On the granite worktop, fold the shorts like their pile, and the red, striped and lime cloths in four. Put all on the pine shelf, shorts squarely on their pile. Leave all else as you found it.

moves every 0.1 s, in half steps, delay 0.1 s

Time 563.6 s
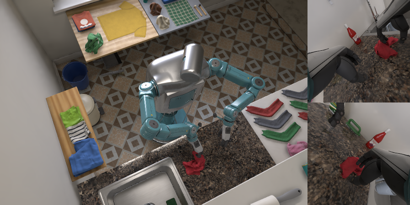C566 R582884330502600497549496413045t515517625i521577626m504576625e505801340 L622874345491599488497512599044t515483625i521424625m504423625e679834426

R506534506498484500500e503522492 L510512499509510485500
R502512502500494500500 L504506500
L502500500
L500500500500500500500
R500500500
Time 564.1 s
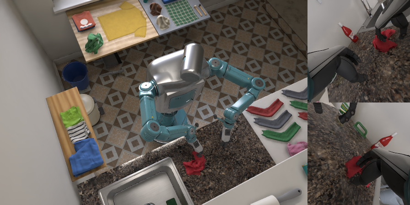C566 R583889331503600495558495419045t515517625i521577626m504576625e506806339 L624876345500600494504506600044t515483625i521424625m504423625e678831424

R500508502
R496522504
R494532506
R492534505
R494534506
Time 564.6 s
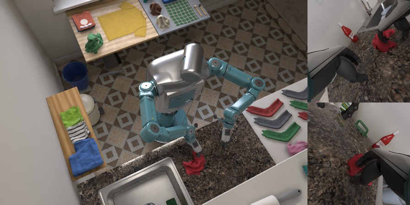C566 R582895332503600495558495418045t515517625i521577626m504576625e506810337 L624876344500600494504506600044t515483625i521424625m504423625e678832424

R494536506500500498500
R494528504e502520496
R496514502e506506500
hold
hold
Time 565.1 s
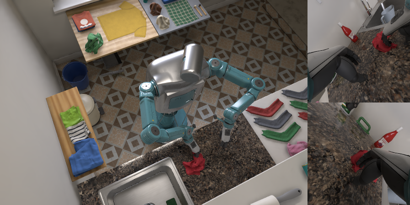C566 R581900333504600495558494418045t515517625i521577626m504576625e506813337 L624875344500600494504506600044t515483625i521424625m504423625e678831424

hold
hold
R500502500
R500504500
R500504500
